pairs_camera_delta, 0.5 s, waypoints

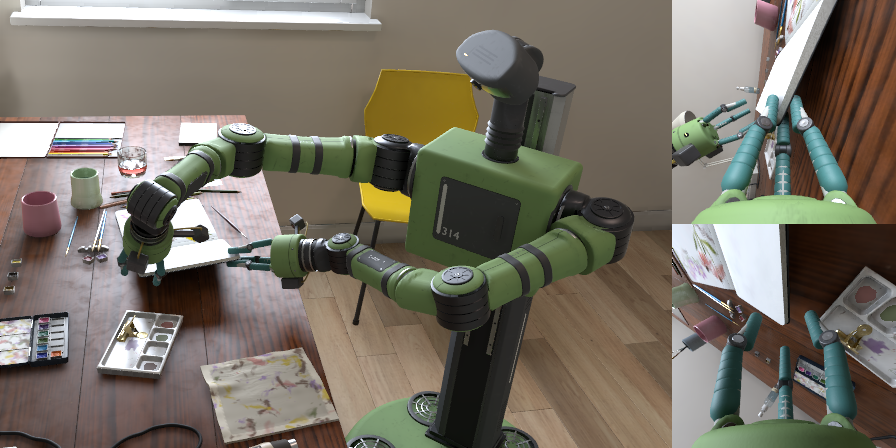R -356 81 1410, -27 49 83, 71 68 -17, 56. L -200 68 1509, -95 5 31, 31 30 90, 16. Camera 874, 7 -87 -48

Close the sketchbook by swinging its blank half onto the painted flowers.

R: position x=-10 y=+5 z=+38 rotation rx=+3.1 ry=-1.7 rz=-1.1 | L: position x=+0 y=+0 z=+0 rotation rx=+0.0 ry=-0.4 rz=-0.2 grip=+39
